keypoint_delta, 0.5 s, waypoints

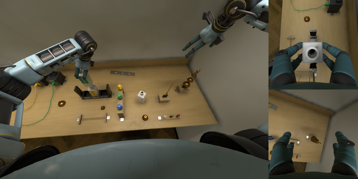R 341 286 444, 9 90 42, 93 -23 29, 112, tips 19 -66 131, 19 66 131, -19 66 131, -19 -66 131. L -317 413 369, -50 86 -3, -6 0 100, 44, tips 19 28 130, 19 -32 131, -19 -31 131, -19 29 131. Base. Camera 692, 0 85 53, 100 0 0

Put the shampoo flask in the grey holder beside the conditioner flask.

R500500500500500500500500500t500500500i500500500m500500500r500500500 L454514497502500486499500516t500482495i500531490m500530490r500471489 B500500500
